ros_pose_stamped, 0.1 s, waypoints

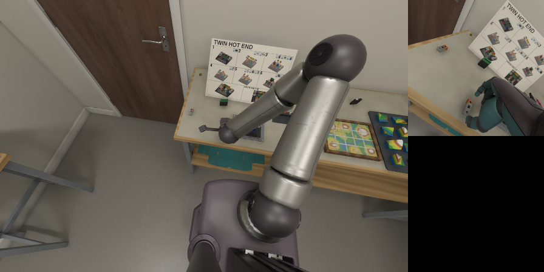R 427 129 44, 1 0 -100, 100 0 1, 31, tips 15 15 125, 15 79 125, 6 44 74, -10 40 65, -21 39 59. Base. Camera 6 163 791, 46 6 -88, 14 -99 0
pose: {position: {x: 0.4271, y: 0.1289, z: 0.0442}, orientation: {x: 0.708, y: 0.707, z: 0.001, w: 0.003}}
gripper: {position: 0.0312}
thumb: {thumb_x: 0.0147, thumb_y: 0.0149, thumb_z: 0.1247}
index: {index_x: 0.0152, index_y: 0.0787, index_z: 0.1252}
middle: {middle_x: 0.0064, middle_y: 0.0435, middle_z: 0.0740}
ring: {ring_x: -0.0096, ring_y: 0.0404, ring_z: 0.0655}
little: {little_x: -0.0209, little_y: 0.0386, little_z: 0.0589}
base: {forward: 0.0000, left: 0.0000, turn_left: 0.000}

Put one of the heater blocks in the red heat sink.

pose: {position: {x: 0.4277, y: 0.1294, z: 0.0391}, orientation: {x: 0.708, y: 0.706, z: 0.002, w: 0.003}}
thumb: {thumb_x: 0.0148, thumb_y: 0.0154, thumb_z: 0.1245}
index: {index_x: 0.0153, index_y: 0.0788, index_z: 0.1252}
middle: {middle_x: 0.0064, middle_y: 0.0435, middle_z: 0.0741}
ring: {ring_x: -0.0097, ring_y: 0.0404, ring_z: 0.0650}
little: {little_x: -0.0210, little_y: 0.0387, little_z: 0.0597}
base: {forward: -0.0002, left: 0.0004, turn_left: 0.000}
